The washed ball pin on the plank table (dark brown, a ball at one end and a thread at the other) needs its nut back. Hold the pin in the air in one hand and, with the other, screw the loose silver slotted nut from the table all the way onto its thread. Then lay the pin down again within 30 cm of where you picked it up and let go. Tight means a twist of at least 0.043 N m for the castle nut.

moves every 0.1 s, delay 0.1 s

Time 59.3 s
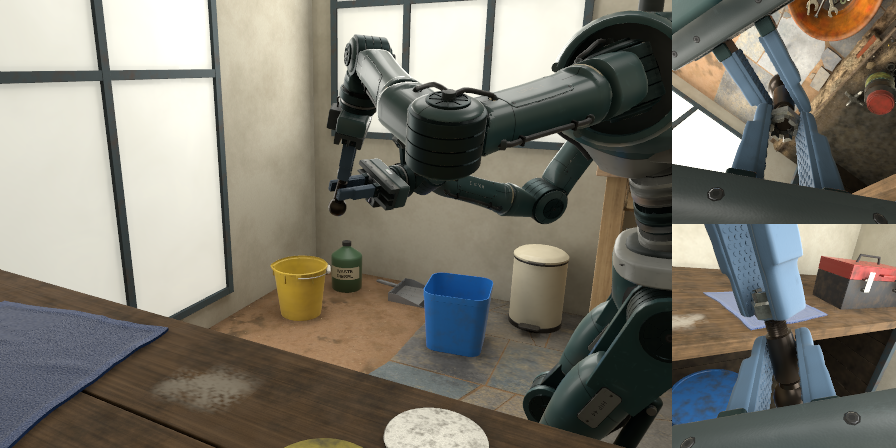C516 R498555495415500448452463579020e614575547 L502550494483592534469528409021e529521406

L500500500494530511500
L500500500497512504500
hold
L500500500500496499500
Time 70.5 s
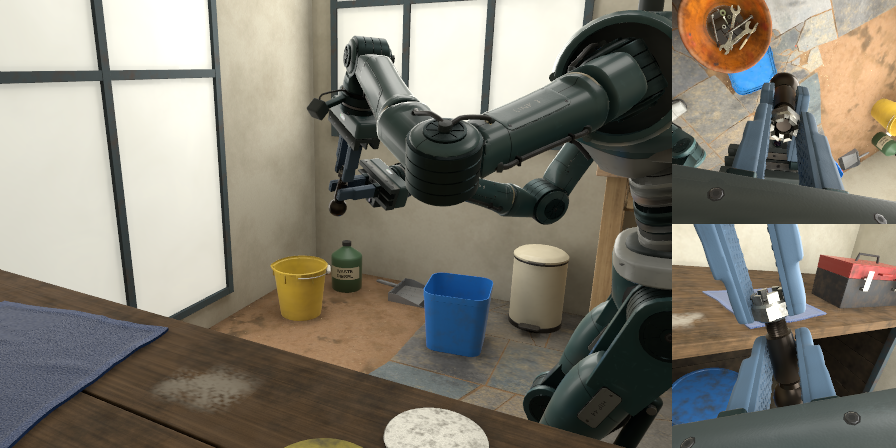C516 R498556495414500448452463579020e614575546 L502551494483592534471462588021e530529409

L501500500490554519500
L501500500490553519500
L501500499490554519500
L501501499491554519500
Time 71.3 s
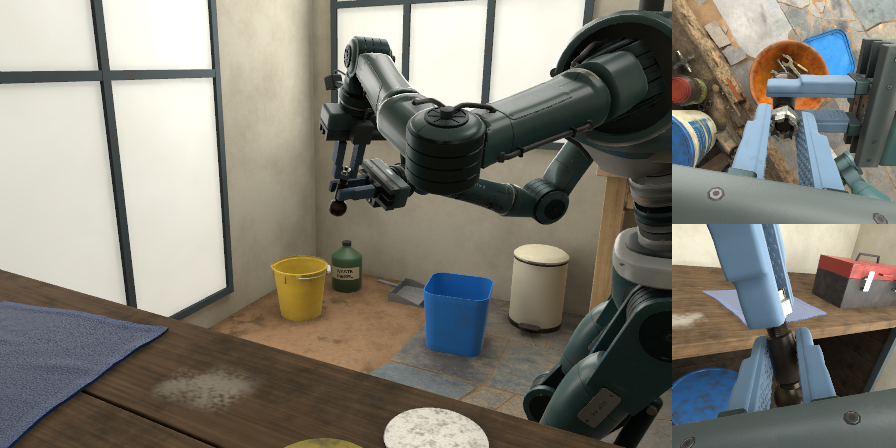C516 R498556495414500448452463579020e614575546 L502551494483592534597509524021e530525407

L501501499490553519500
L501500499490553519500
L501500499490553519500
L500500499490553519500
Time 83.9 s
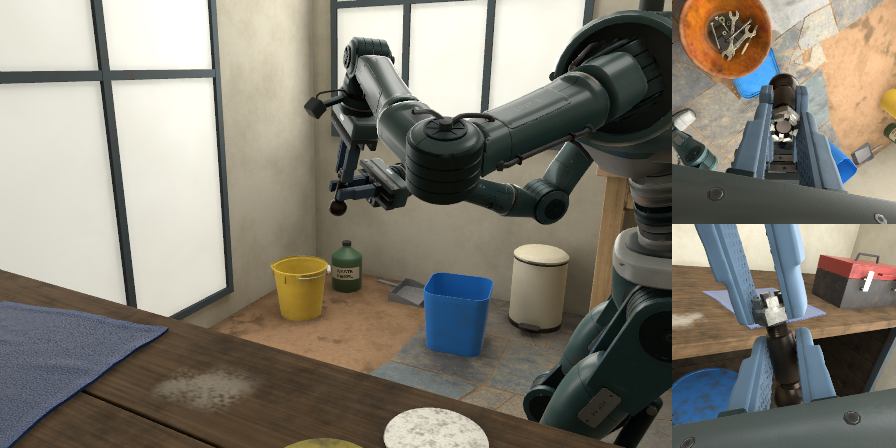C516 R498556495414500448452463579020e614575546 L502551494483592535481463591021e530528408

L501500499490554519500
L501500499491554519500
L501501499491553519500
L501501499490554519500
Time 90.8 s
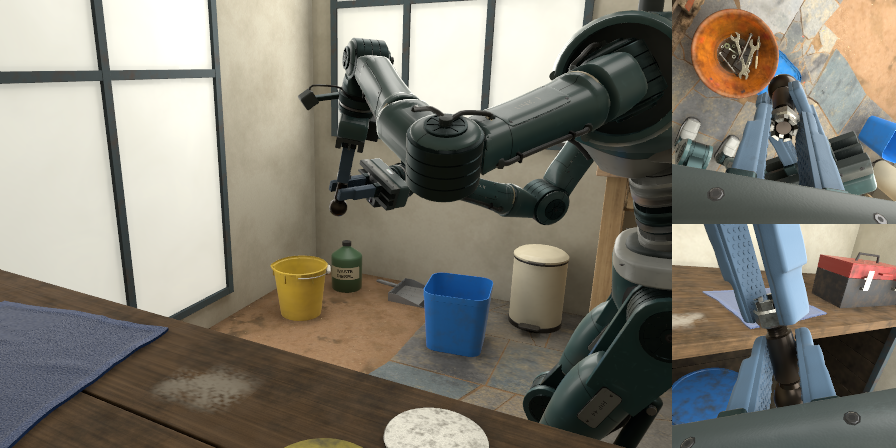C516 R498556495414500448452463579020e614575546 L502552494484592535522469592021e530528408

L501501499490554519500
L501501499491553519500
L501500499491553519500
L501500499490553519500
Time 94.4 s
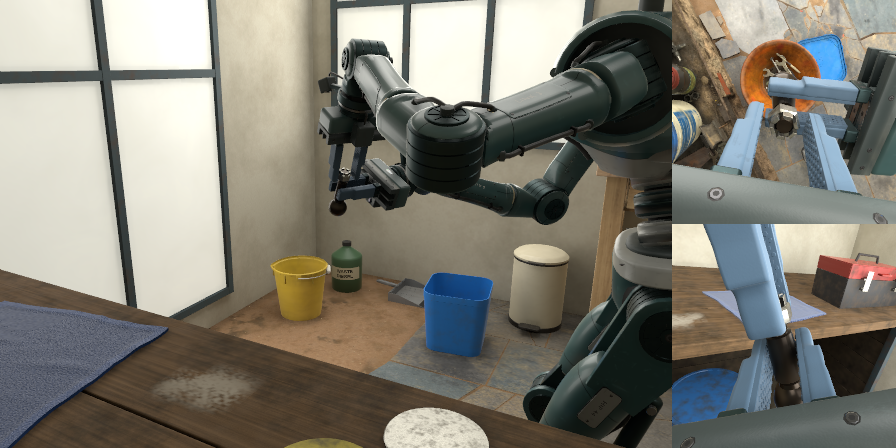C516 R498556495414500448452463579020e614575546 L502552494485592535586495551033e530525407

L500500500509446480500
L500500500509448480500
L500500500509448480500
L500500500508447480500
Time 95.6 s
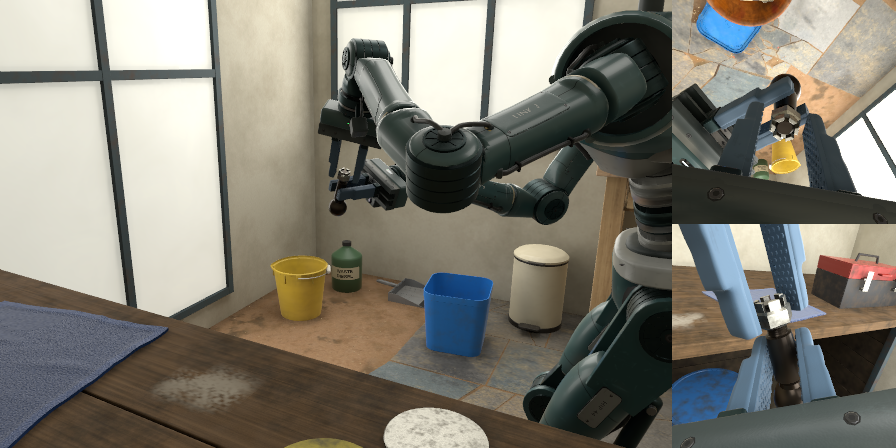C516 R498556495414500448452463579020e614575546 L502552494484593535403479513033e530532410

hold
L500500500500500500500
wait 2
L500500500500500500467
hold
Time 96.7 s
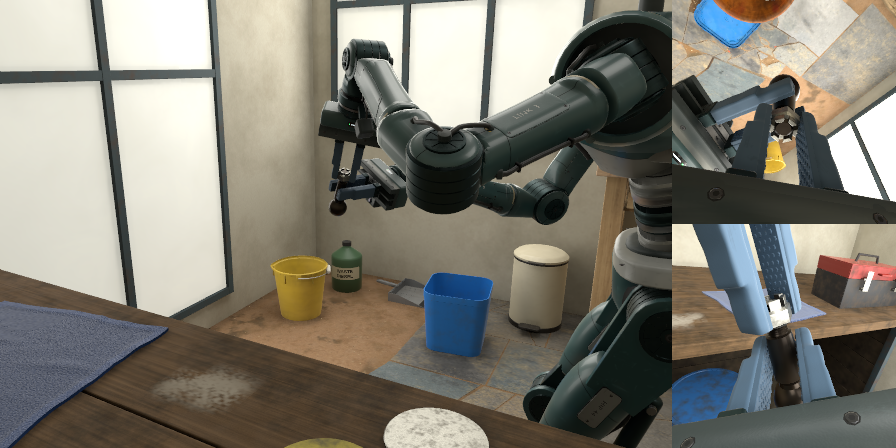C516 R498556495414500448452463579020e614575546 L502552494484592534402480508021e530532410

L500500500495530511500
L501500500493545517500
L501499500492551519500
L501500500491553519500
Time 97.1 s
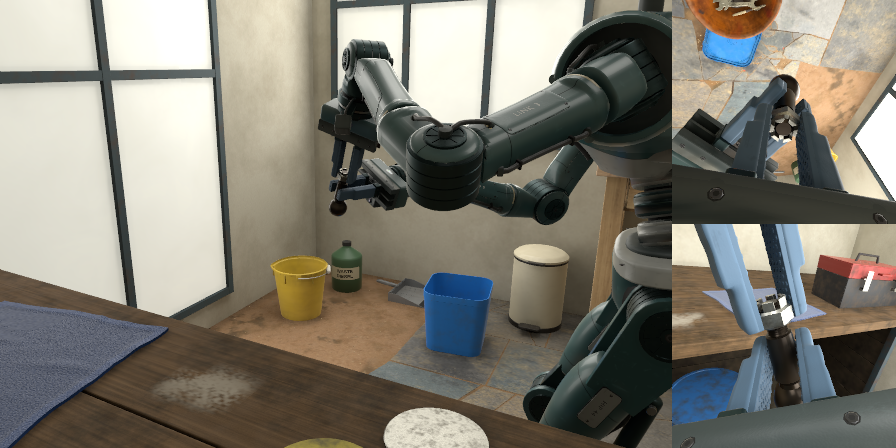C516 R498556495414500448452462579020e614575546 L502552494484592535421467552021e530531409

L501500500491553519500
L501500500491553519500
L501500500491553519500
L501500500491553519500
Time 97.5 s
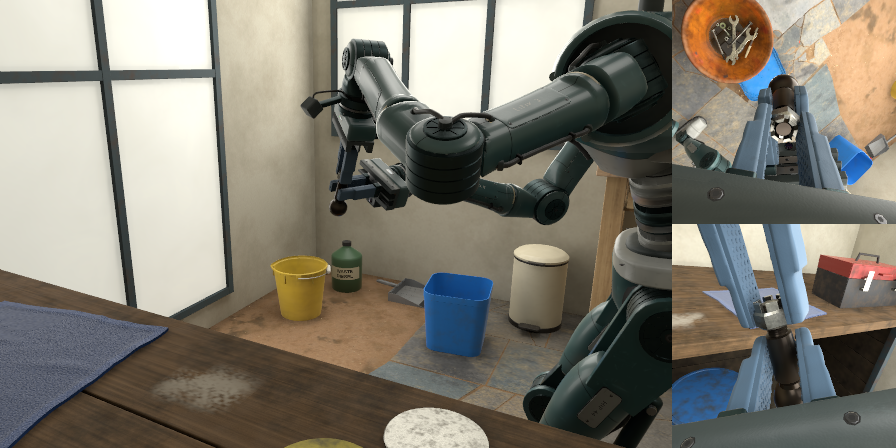C516 R498556495414500448452463579020e614575546 L502552494484592535491464593021e530528408

L501500499491553519500
L501500499491554519500
L501500499491554519500
L501501499491554519500
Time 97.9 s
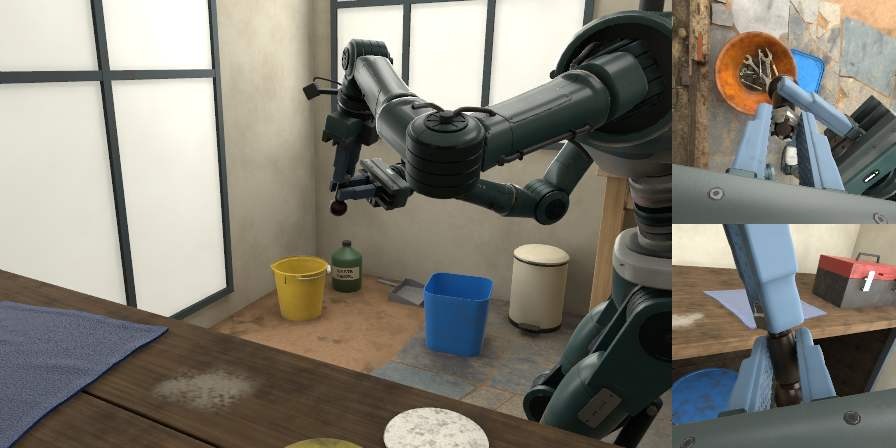C516 R498556494414500448452463579020e614575545 L502552494484592535567484572021e530527407

L501501499491553519500
L501500499491553520500
L501500499491553520500
L501500499490553520500e499492498
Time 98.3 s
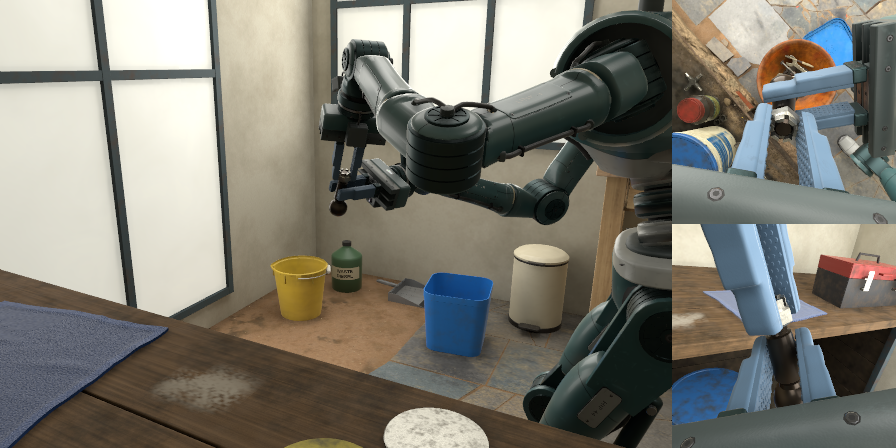C516 R498556494414500448452463579020e614575545 L502552495484592535599515504021e530525407

L500501499490552519500
L500501499490553520500
L500501498490553520500
L500500498490553520500
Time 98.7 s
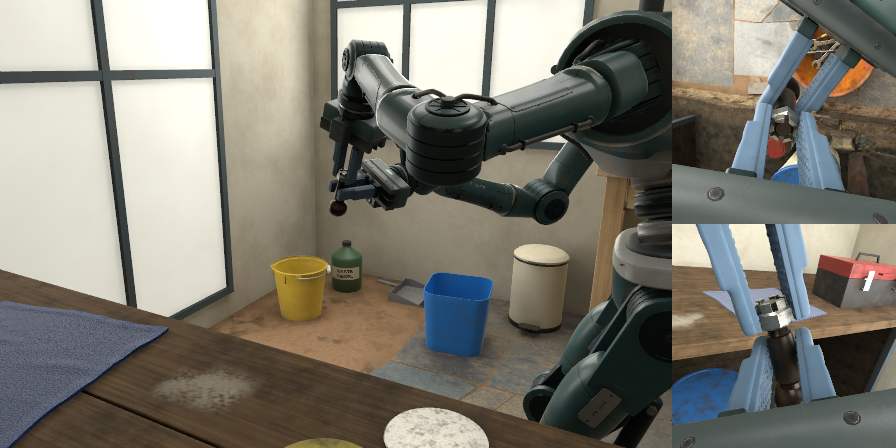C516 R498556494414500448452463579020e614575546 L502552495484592535566536434021e530523406

L500500499490553520500
L500500499490553520500
L500500499491553520500
L500500499491552520500
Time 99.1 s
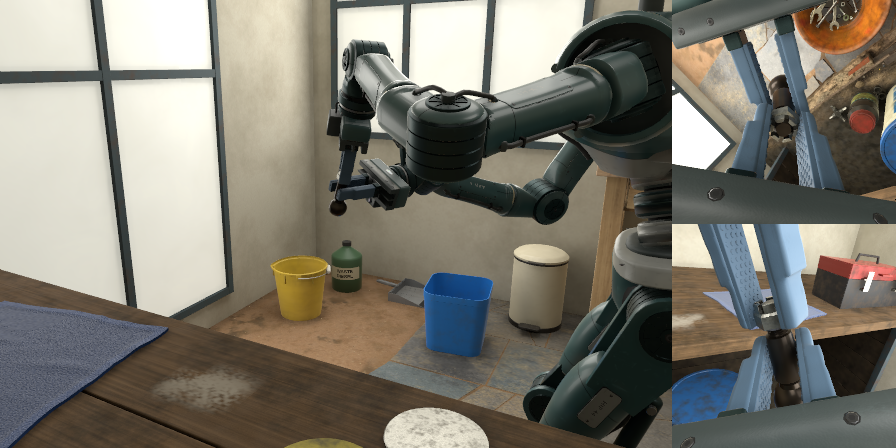C516 R498556495414500448452463579020e614575546 L502552494484592535489534406021e530522406

L500500499491551519500
L500500500493538515512
L500500500496519508500
hold
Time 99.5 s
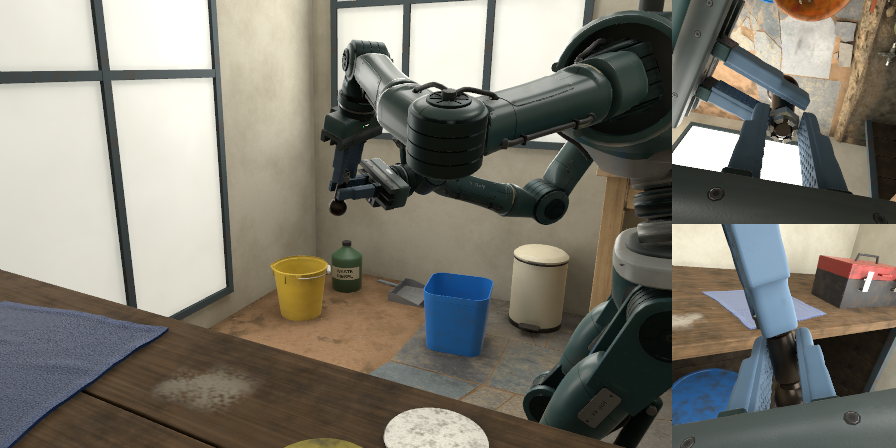C516 R498555495414500448452463579020e614575546 L502552494484592535430515430029e530521405

L500500500
L500500500502489495500
L500500500505470488500
L500500500507455483500
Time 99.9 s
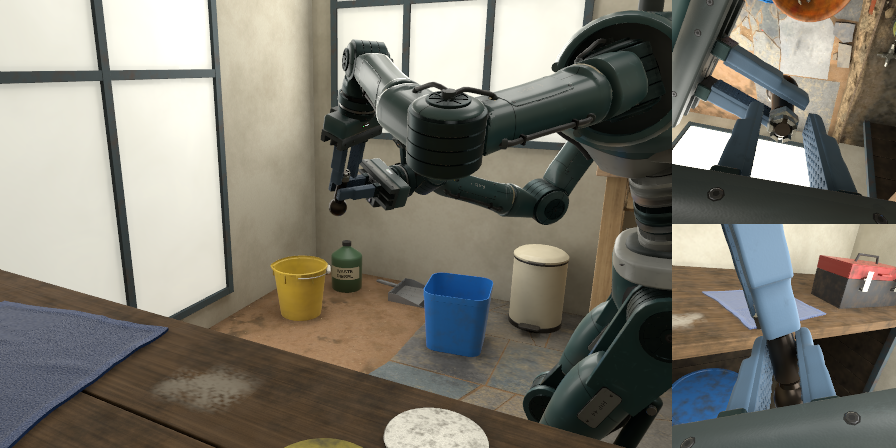C516 R498555495414500448452463579020e614575546 L502552494484592535438518424033e529521405

L500500500508449481500
L500500500509448481500
L500500500509447481500
L501500500509447480500
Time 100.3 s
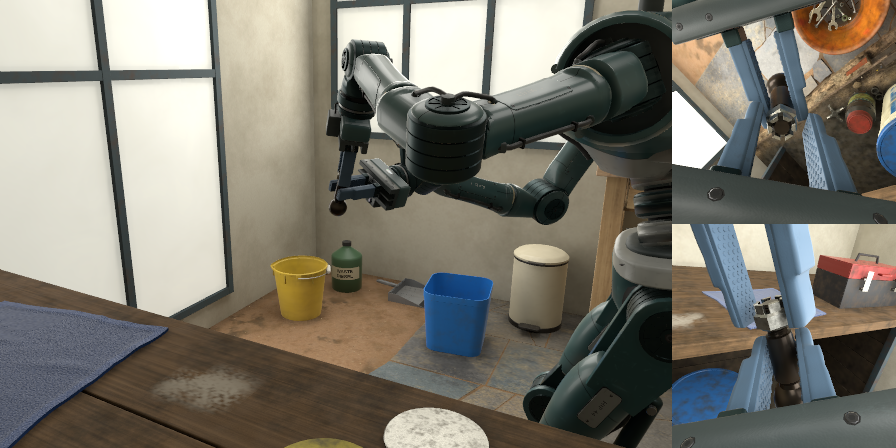C516 R498556495414500448452463579020e614575546 L502552494484593534512536408033e529522406

L501500501509447480500
L500499500509446480500
L500500500509447480500e500500500
L500500500509447480500
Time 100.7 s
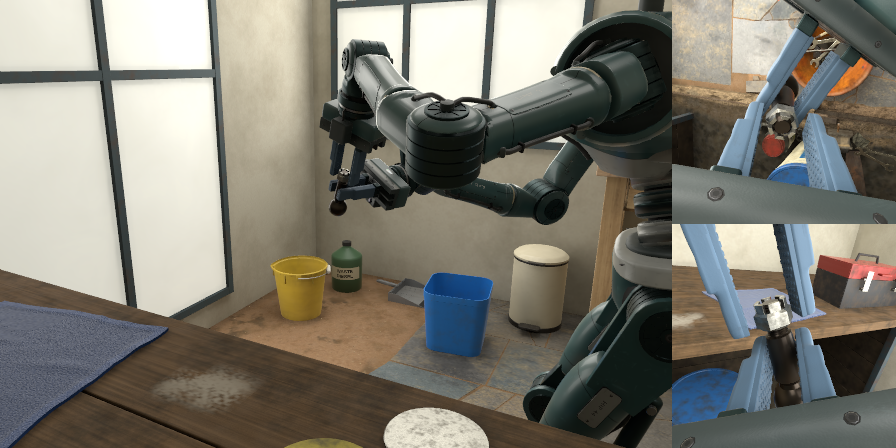C516 R498556495414500448452463579020e614575546 L502552494484593534580532450033e530524406

L500500500509447480500
L500500500509447480500
L500500500509447480500
L500499500509447480500
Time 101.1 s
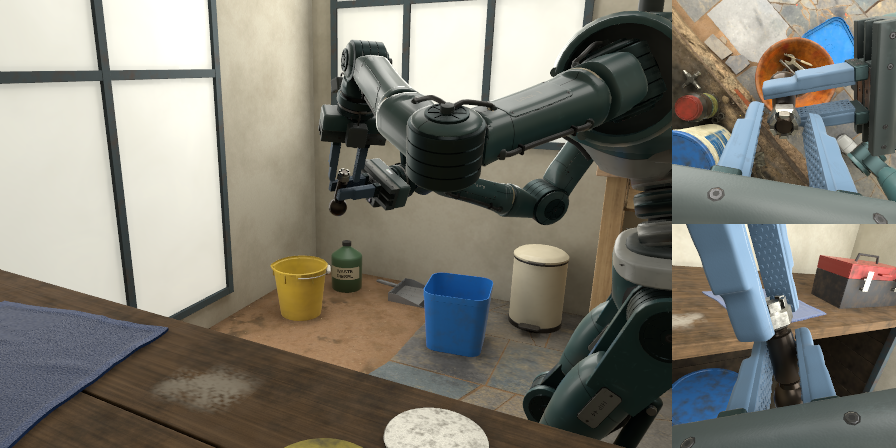C516 R498555495414500448452463579020e614575546 L502552494485592535597506525033e530525406

L500500500509447480500
L500500500508447480500
L500500500508447480500
L500499501509447481500
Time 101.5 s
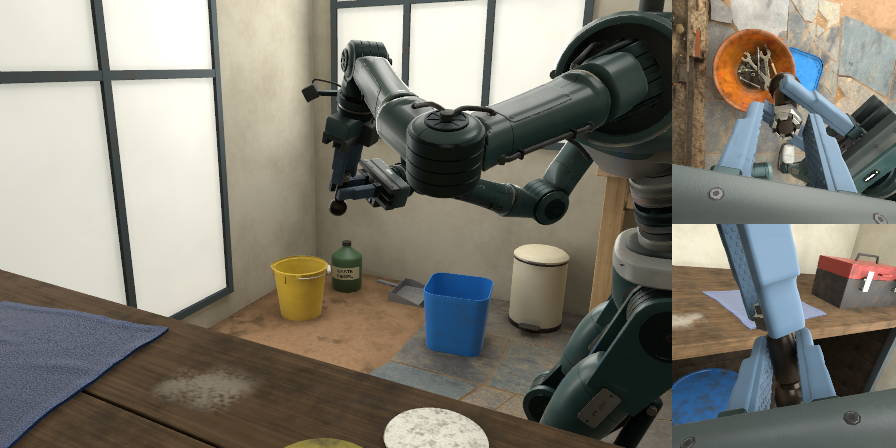C516 R498555495414500448452463579020e614575546 L502552494485592535548476584033e530526407

L500500500509448481500
L500500500509448480500
L500500500509447480500
L500500500508447480500
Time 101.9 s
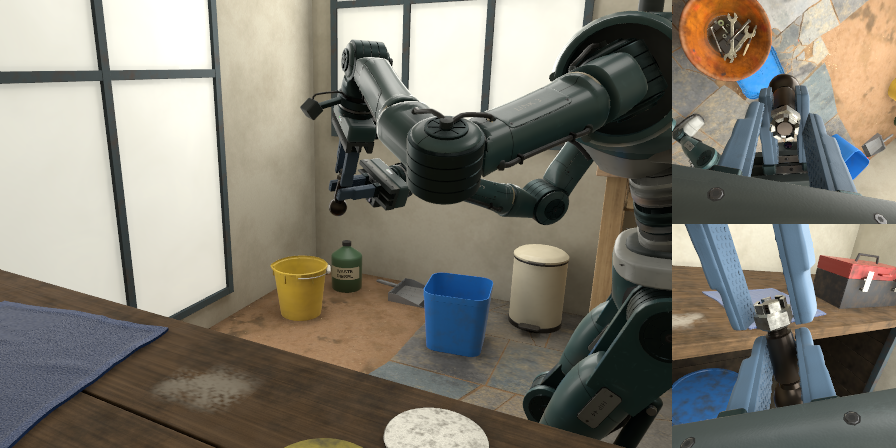C516 R498555495414500448452463579020e614575546 L502552494484592535470461587033e530528408

L500500500509447480500
L500500500509448480500
L501500500508449480500
L500500500506460485500
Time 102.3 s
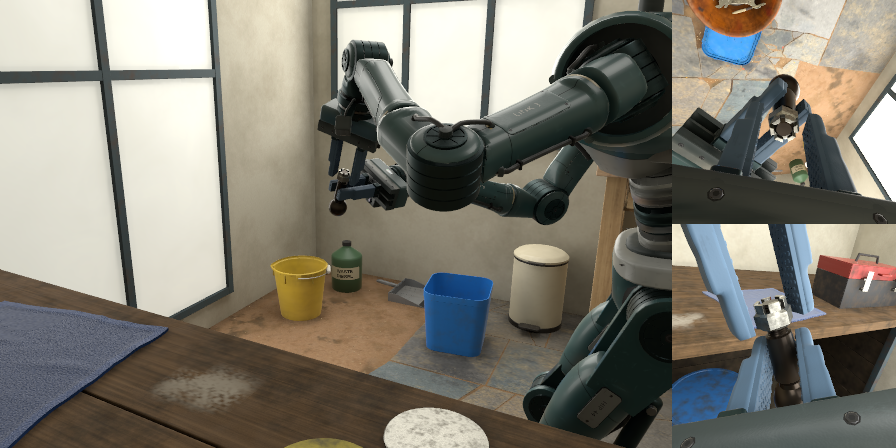C516 R498555495414500448452463579020e614575546 L502552494484592535410472534033e530531409

L500500500503480493500
hold
hold
L500500500
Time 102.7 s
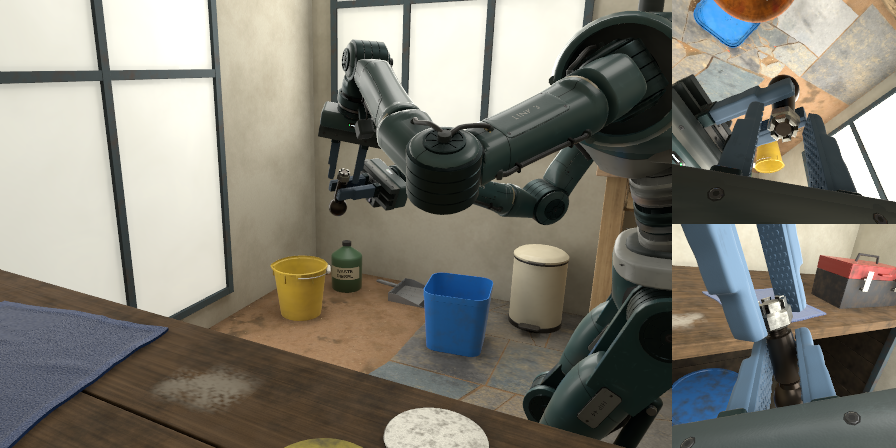C516 R498556495414500448452463579020e614575546 L502552494484592535402480507033e530532410

L500500500500500500467
hold
hold
hold
hold
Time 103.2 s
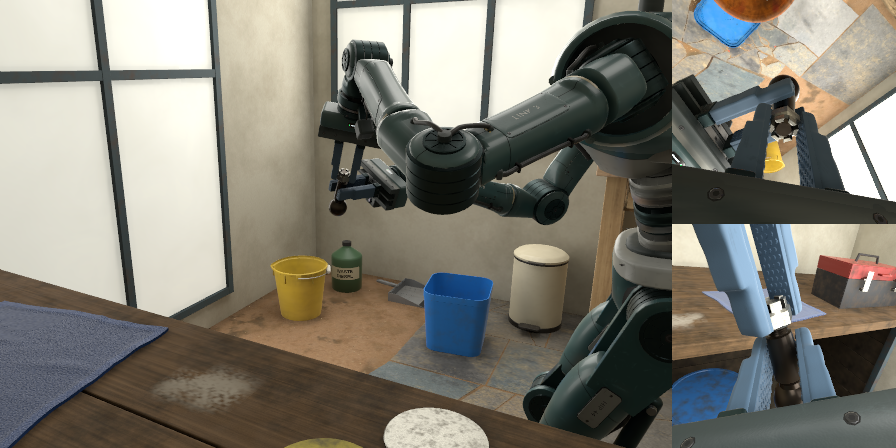C516 R498555495414500448452463579020e614575546 L502552494484592535402480507021e530532410

hold
L500500500498511504500
L500500500495531511500
L500500500493545517500
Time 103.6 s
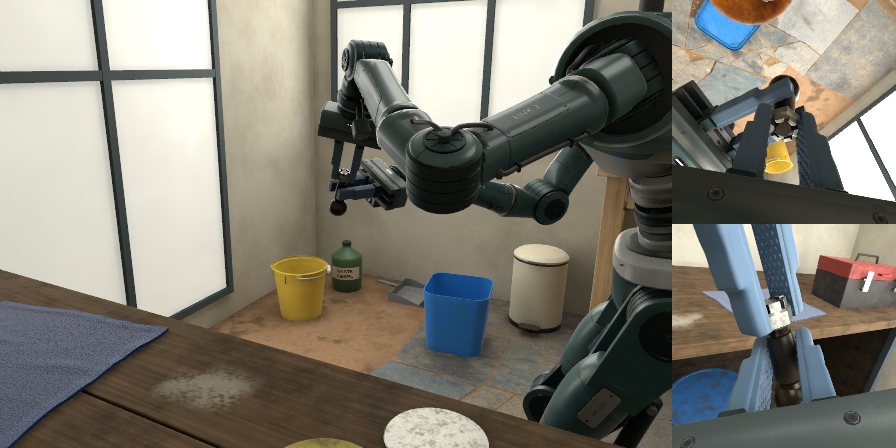C516 R498556495414500448452463579020e614575546 L502552494484592535405477519021e530532410

R500499500 L500499500492551519500
L501500500491552520500
L501500500491553520500
L501500500491553520500
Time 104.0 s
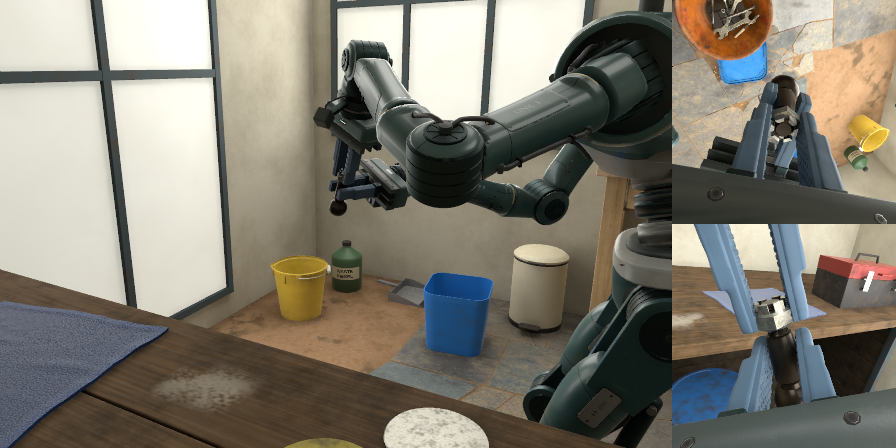C516 R498556495414500448452463579020e614575546 L501552494484592535451462579021e530530409

L501500500491554520500
L501500500491554519500
L501500499491553519500
L501500499491553520500
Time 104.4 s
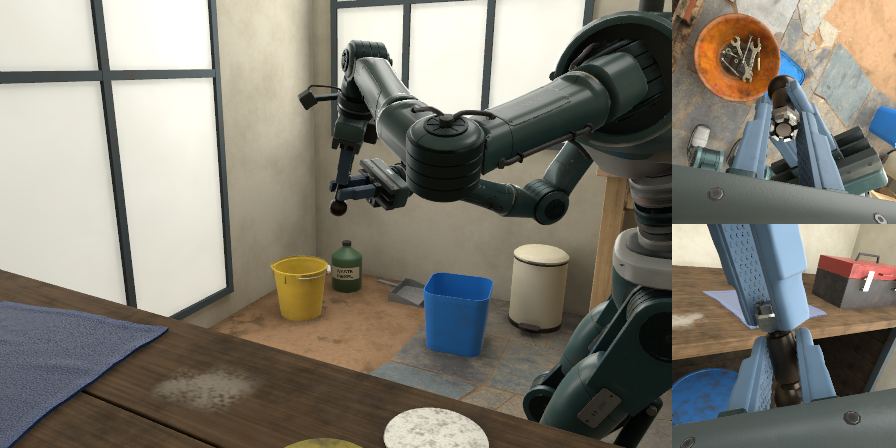C516 R498556495414500448452463579020e614575546 L501552495484592535532471590021e530528408

L501500499491553520500
L501501499491553520500
L501501499490553520500e499493499
L500500499490553520500
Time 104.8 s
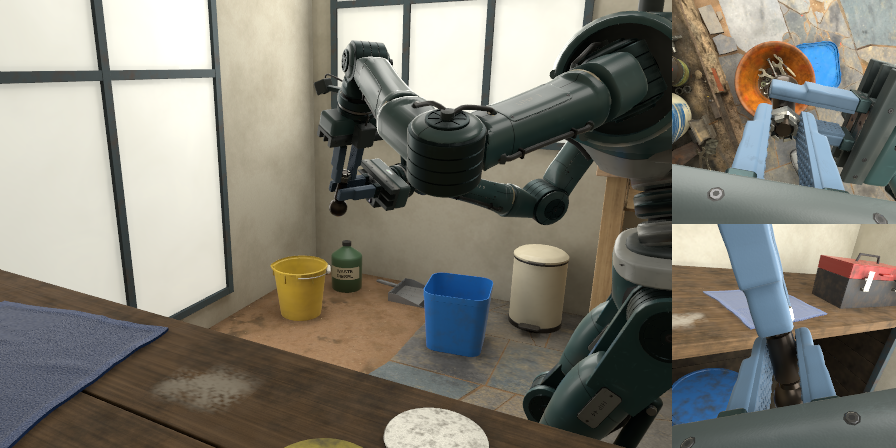C516 R498556494415500448452463579020e614575546 L502552495484592536591499542021e530526407

L500500499491552519500
L500501499491552519500
L500500499490553520500
L500500499490553520500
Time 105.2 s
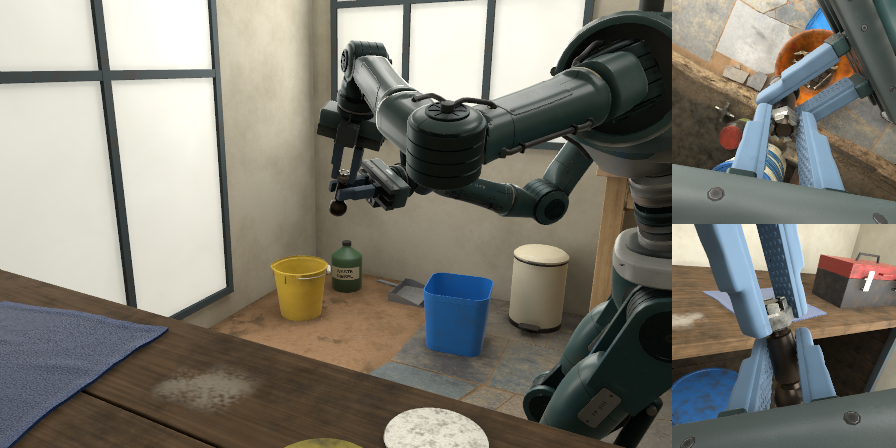C516 R498556495414500448452463579020e614575546 L502552495485592536590528467021e530524406

L500500499491553520500
L500501498491552520500
L500500499491552520500
L500500499491553520500
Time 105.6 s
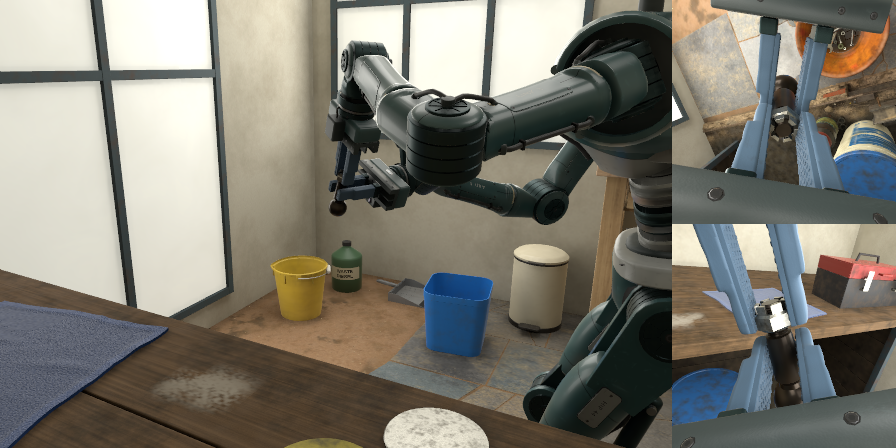C516 R498556494414500448452463579020e614575546 L502553495485592535531538413021e530523406

L500500499491553521500
L500500499491553521500
L500500499491551520500
L499500500493540515512
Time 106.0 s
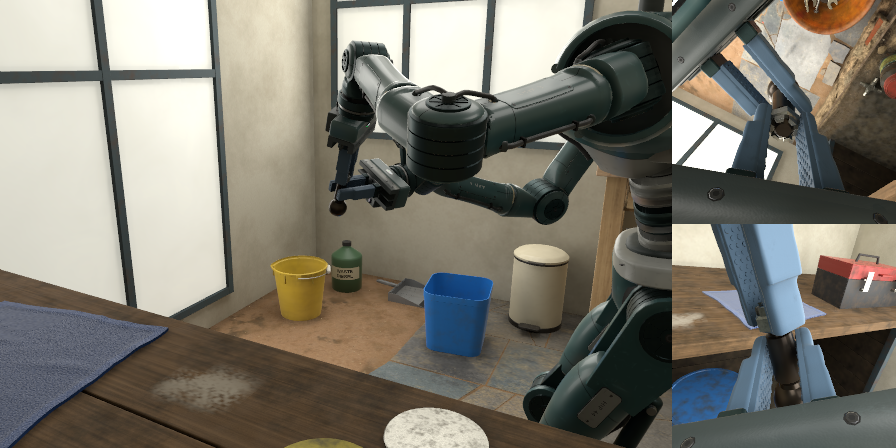C516 R498556495414500448452462579020e614575546 L502553495484592535451524416021e530522405

L500500500496520507500
hold
hold
L500500500502488496500
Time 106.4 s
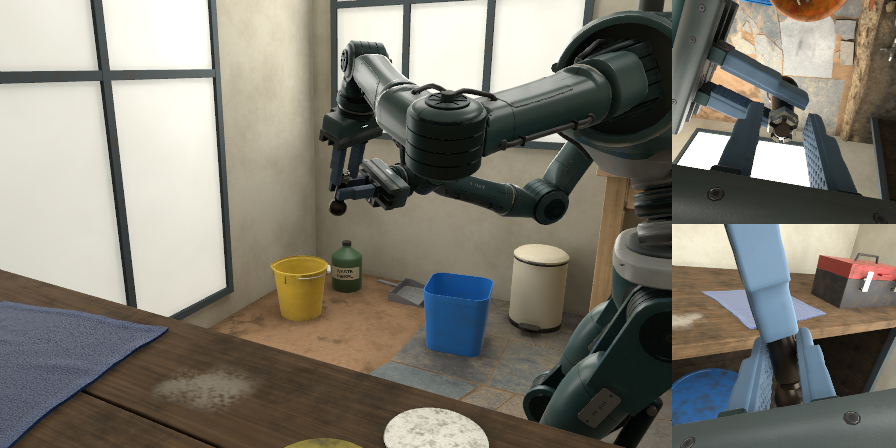C516 R498556495414500448452463579020e614575546 L502553494485593535429514431033e529521406

L500500500505469489500e500498499
L500500500508455483500
L500499500509449481500
L500500500509447480500
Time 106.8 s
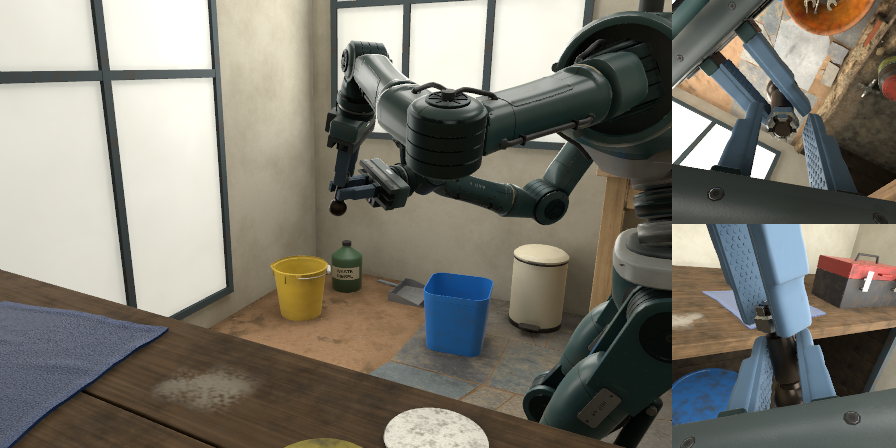C516 R498556495414500448452463579020e614575546 L502553494485592535471530409033e529521405

L500500500508448480500
L500500500508447480500
L500499500509447480500
L501500500509447480500
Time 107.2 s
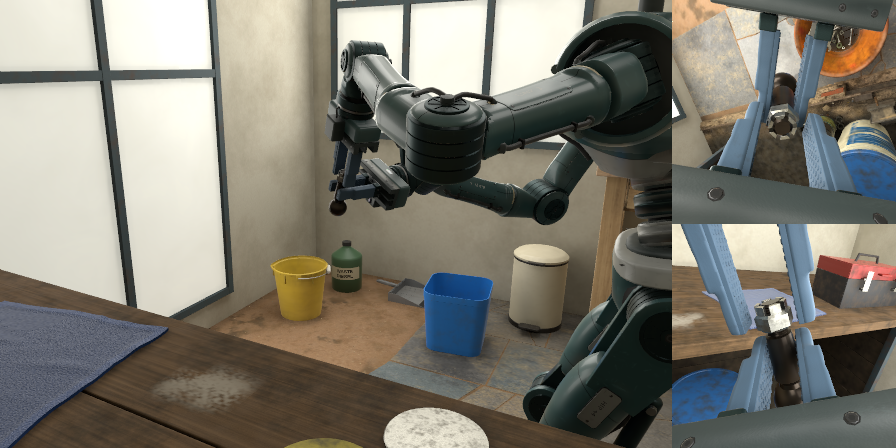C516 R498556495414500448452463579020e614575546 L501553494485593535551537422033e529523406

L501500500509447480500
L500500500509447480500
L500500500509448480500
L500500500509447480500
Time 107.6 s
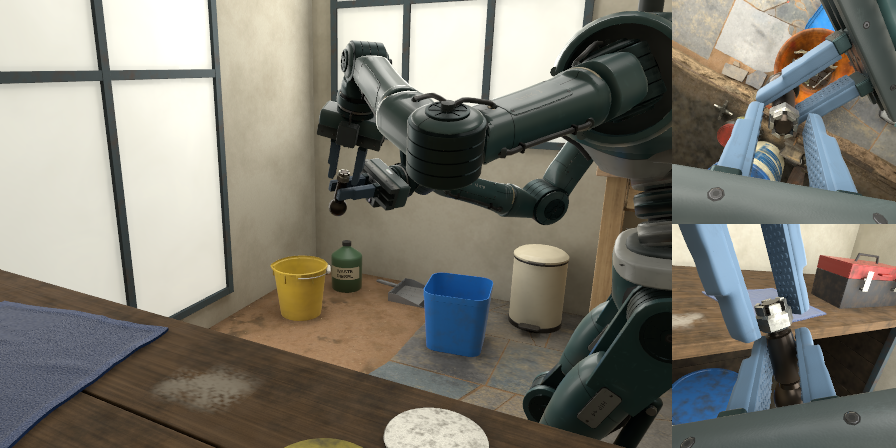C516 R498556495414500448452463579020e614575546 L502553494485592535597521486033e530524406

L500500500509447480500
L500500500508447480500
L500500500508447479500
L500500500509447480500
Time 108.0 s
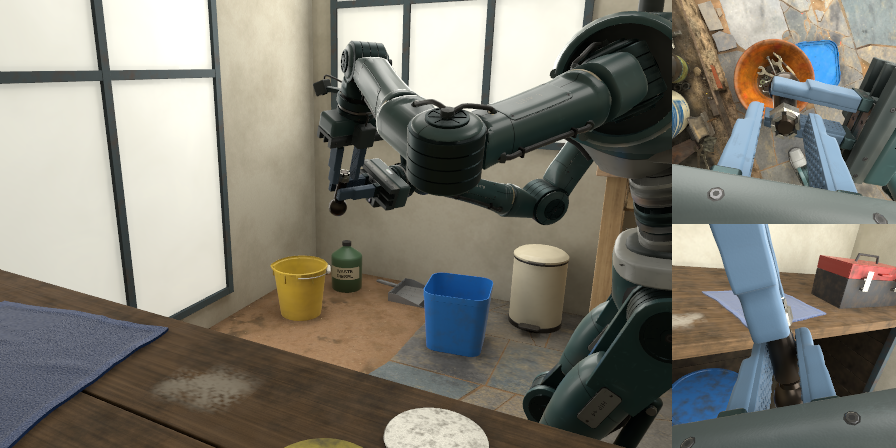C516 R498556495414500448452463579020e614575546 L502553494485592535580490560033e530526407

L500500500509447480500
L501499500509447480500
L501500500508447479500
L500500501508447479500
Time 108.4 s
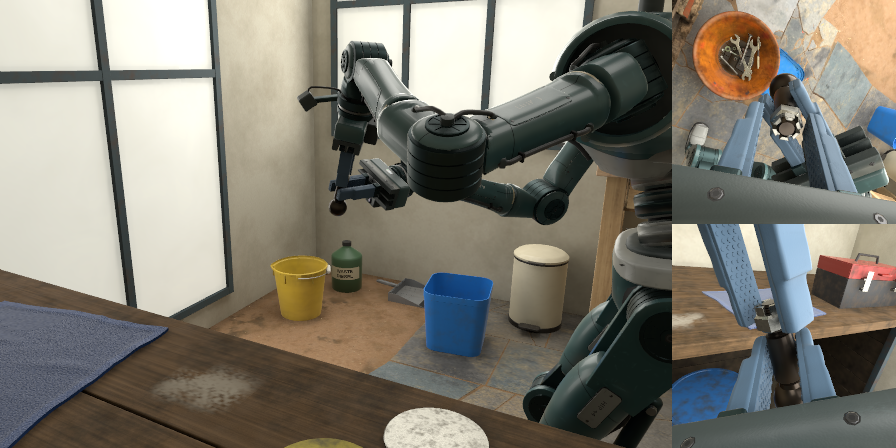C516 R498556495414500448452463579020e614575546 L502553494485592536510466593033e530528407

L500500500508447480500
L500500500509447480500
L500500500509447480500
L500500500508448480500
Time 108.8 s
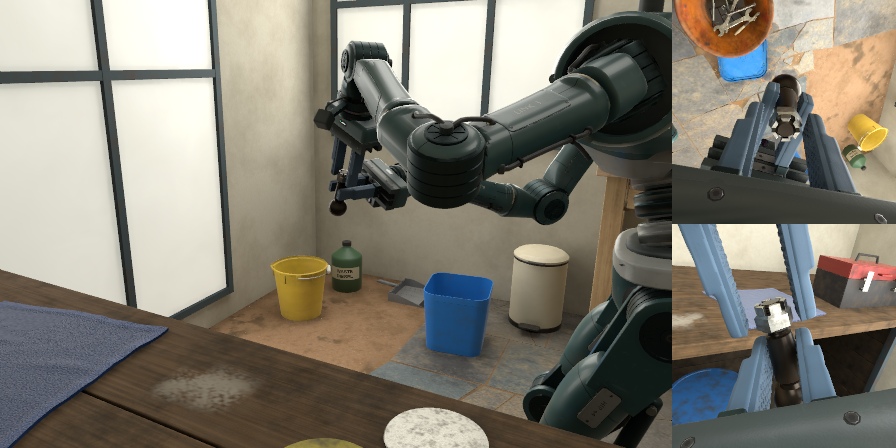C516 R498556495414500448452463579020e614575546 L502553494485592536434464566033e530530408

L500500500508448480500
L500500500506460485500e500501501
L500500500503481493500
L500499500501495498500
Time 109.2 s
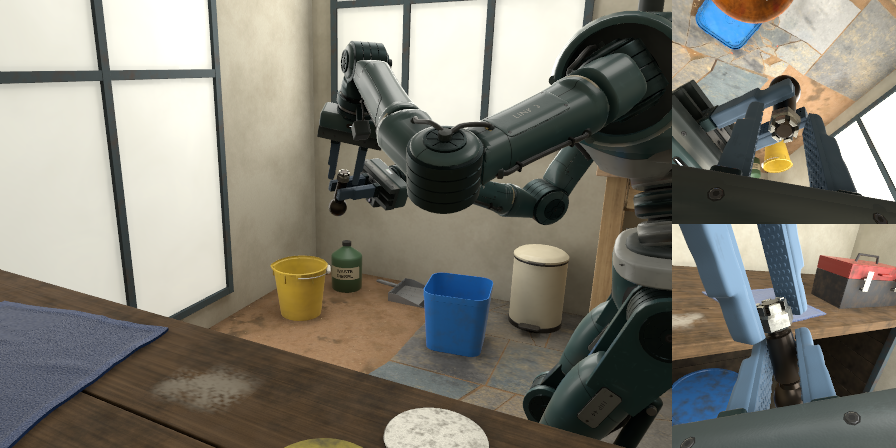C516 R498555495414500448452463579020e614575546 L502553494485592535402480509033e530531409

hold
hold
L500500500500500500467
hold
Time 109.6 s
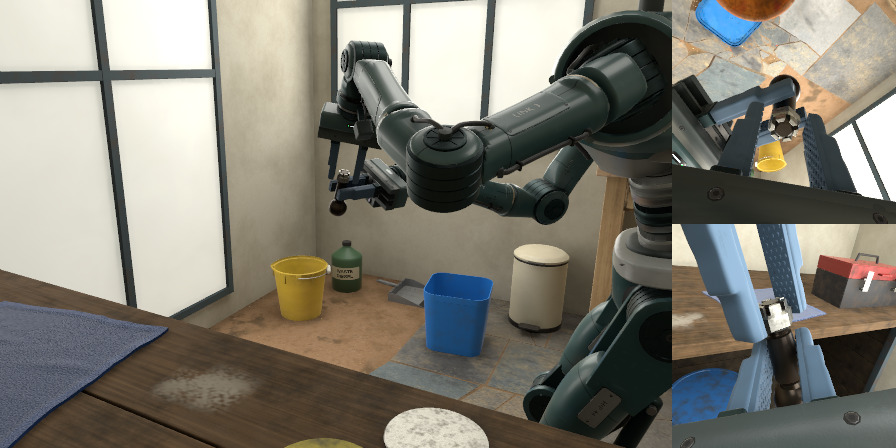C516 R498556495414500448452463579020e614575546 L502552495485592535402481508032e530531409

hold
hold
hold
hold
L500500500498511504500
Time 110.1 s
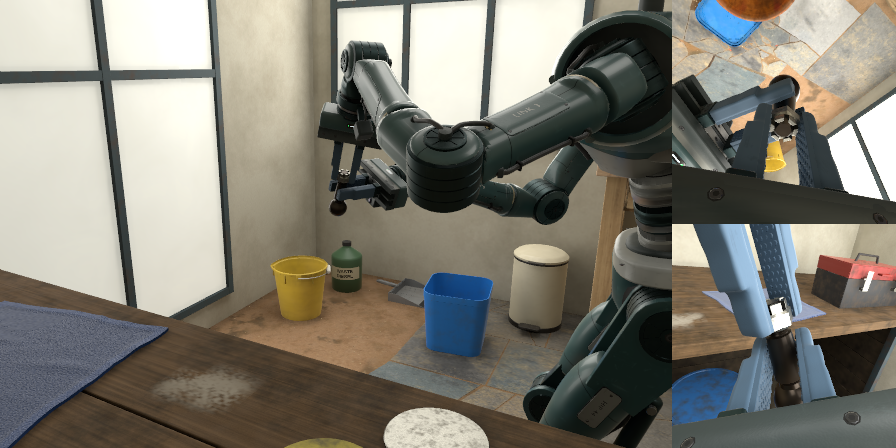C516 R498556495414500448452463579020e614575546 L502553495485592535402481508021e530531409

L500500500495530512500
L501500500493545517500
L501500500492551519500
L501500500492552520500
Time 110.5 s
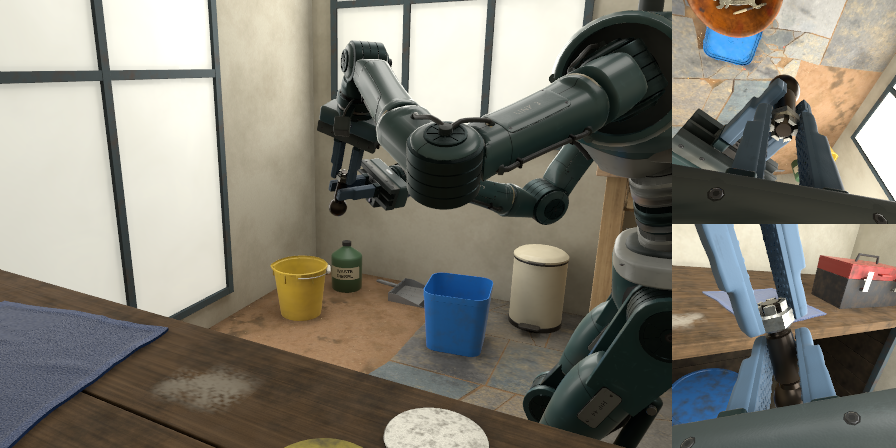C516 R498556495414500448452463579020e614575546 L501552494485592535421467552021e530530409

L501500500491553520500
L501500500491553520500
L501500500492553520500
L501501499492554520500
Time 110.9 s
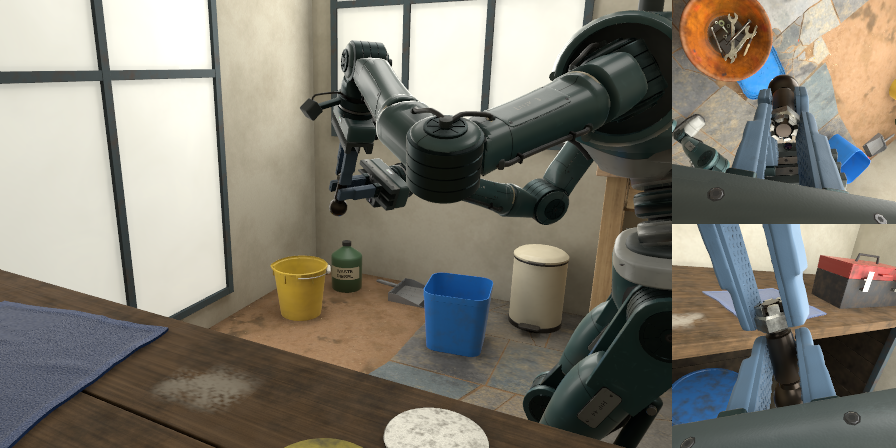C516 R498556495414500448452463579020e614575546 L501552495484592535491463592021e530528408

L501500499491553520500
L501500500491553520500
L501501500491553520500
L501501499491553519500
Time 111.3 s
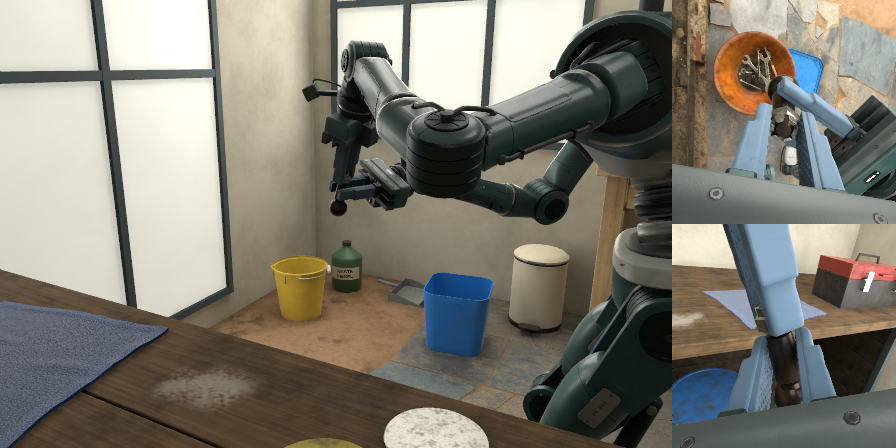C516 R498556495414500448452462579020e614575546 L501552495484592536567483572021e530526407

L501501499491553519500
L501501499491553520500
L501501499491552520500
L500500499491553520500
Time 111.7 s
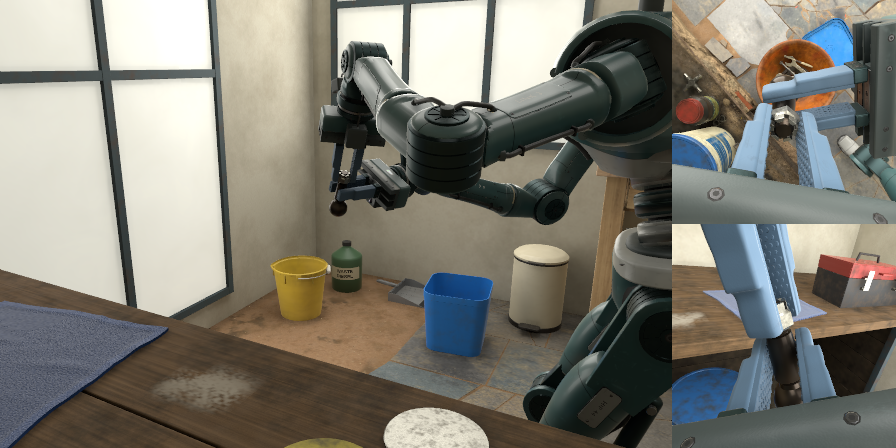C516 R498556494414500448452463579020e614575546 L502553495485592536599515505021e530525407

L500501499491553520500
L500501498491553520500
L500500498491552520500
L500500499491553520500
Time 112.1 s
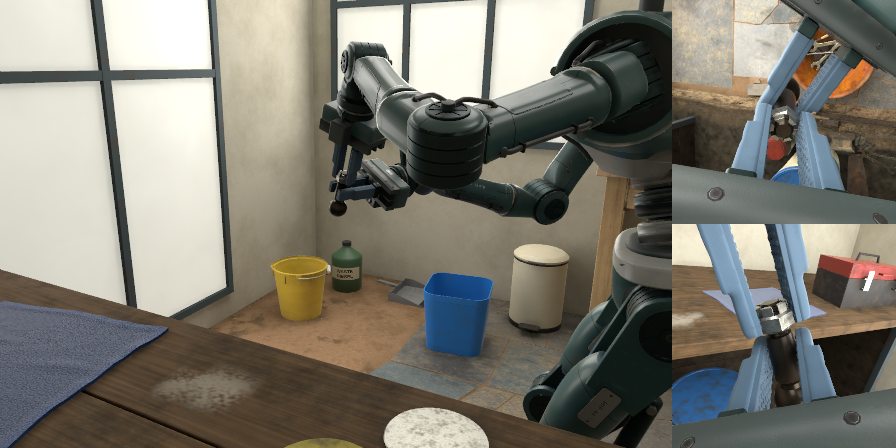C516 R498556494414500448452463579020e614575546 L502553495485592536566537434021e530524406

L500501499491552520500e499493500
L500501499491553520500
L500500499491553520500
L500500499491552520500
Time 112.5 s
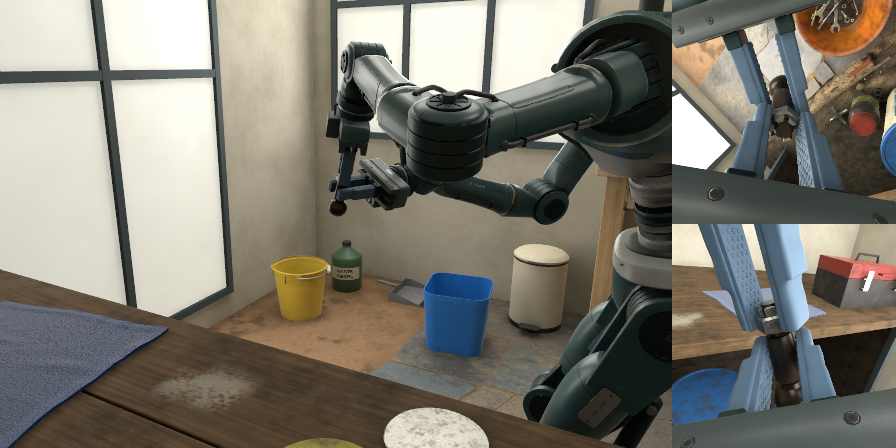C516 R498556495414500448452463579020e614575546 L502553495485592536490535407021e530522405

L500500499491551520500
L500500499493539515512
L500500500496519507500
L500500500499505502500
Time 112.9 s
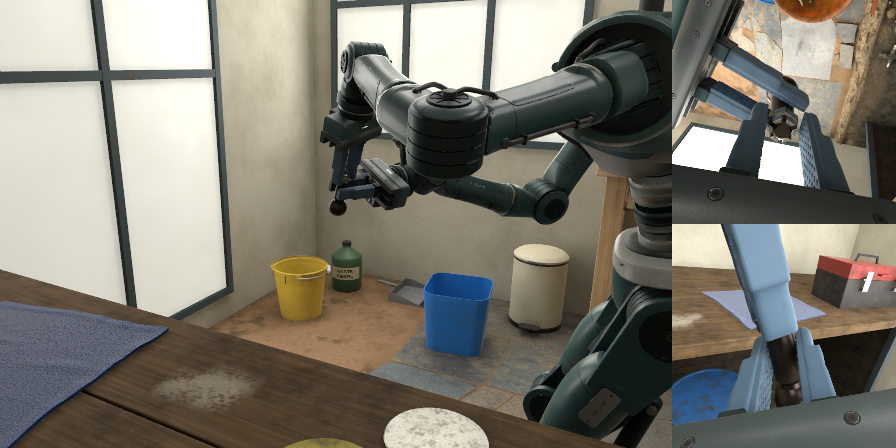C516 R498555495414500448452463579020e614575546 L502553494485592535430515430030e530521405

hold
L500500500502489496500
L500500501505470489500
L500500500507455483500
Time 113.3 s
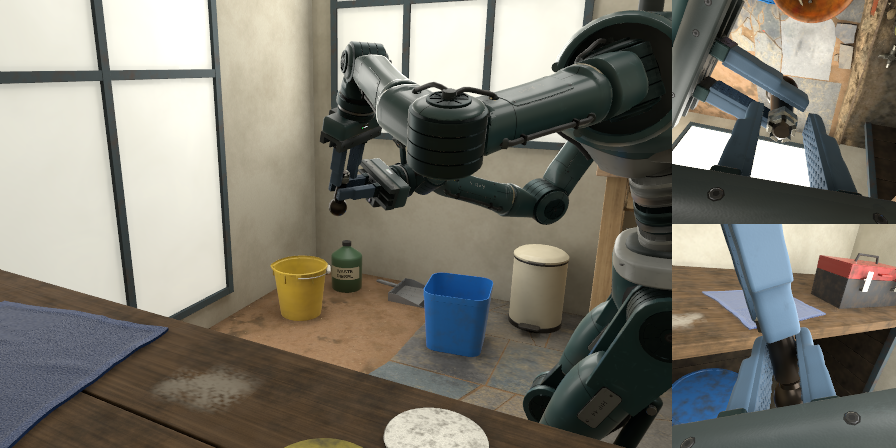C516 R498555495414500448452463579020e614575546 L502553494485592535438519424033e530521405

L500500500508448480500
L500500500508447480500
L500500500509447480500
L501499500509447480500
